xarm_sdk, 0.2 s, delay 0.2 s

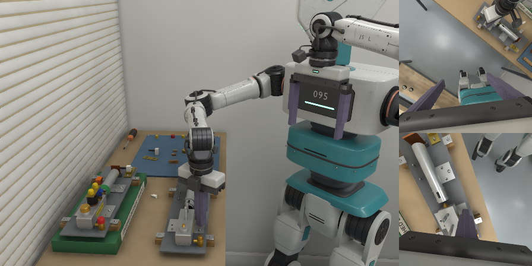R 528 -107 37, 0 0 -100, -27 96 0, 0. L 291 78 324, 0 0 -100, 0 -100 0, 128. Base. Camera 1098 562 664, -60 -71 -37, -76 65 0
right.set_servo_cartesian([527.8, -107.2, 37.1, -179.9, 0.1, -164.2])
right.set_gripper_position(0)
left.set_servo_cartesian([290.8, 77.7, 323.9, -180.0, 0.0, 0.0])
left.set_gripper_position(850)
base.move(0.0, 0.0, 0.0)

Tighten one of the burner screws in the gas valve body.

right.set_servo_cartesian([527.8, -107.3, 26.8, -179.8, 0.1, -162.2])
left.set_servo_cartesian([290.8, 77.7, 323.6, -180.0, 0.0, 0.0])
